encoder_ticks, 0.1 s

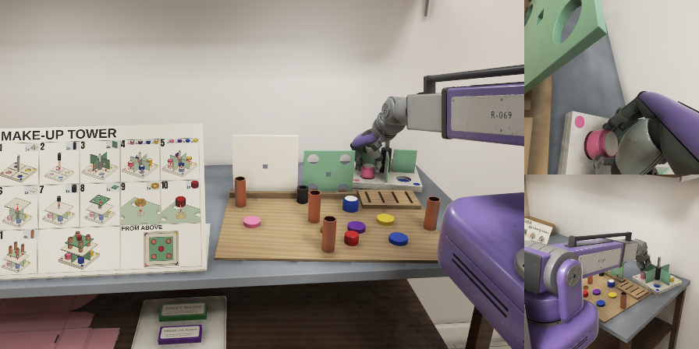R joints -4 76 124 8 -35 -42, 757 63 51, 19 -28 -94, 82 57 0, 32, tips 15 20 122, 24 68 124, 6 68 123, -8 29 64, -17 31 57. Torso joints 695. Base. Camera -376 524 538, 91 -13 -39, -14 -99 -1
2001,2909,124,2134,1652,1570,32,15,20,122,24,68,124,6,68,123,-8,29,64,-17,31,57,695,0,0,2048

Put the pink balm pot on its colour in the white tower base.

2001,2905,126,2135,1656,1569,18,17,41,117,23,56,121,6,58,119,-8,29,63,-16,31,58,695,0,0,2048
